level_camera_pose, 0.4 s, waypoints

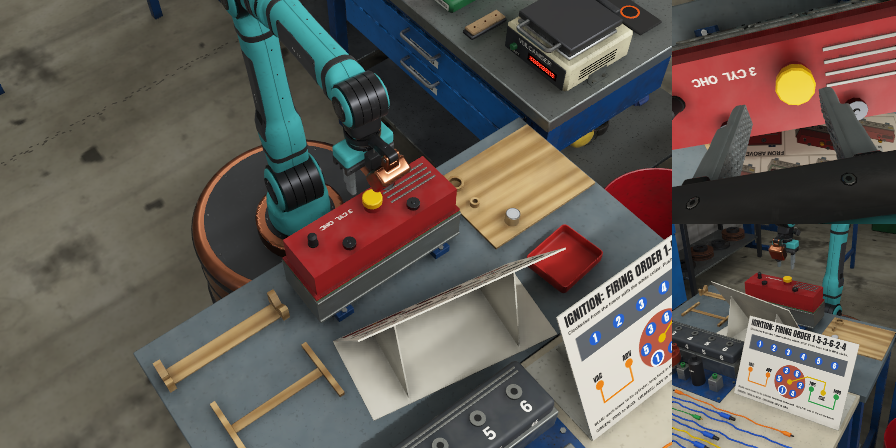R -32 1287 1028, 0 100 0, 81 1 59, 56. Camera 1553, -6 81 58, 100 7 0
R492822507500600500581501559056

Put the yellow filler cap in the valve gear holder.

R495828508500600500581500558056
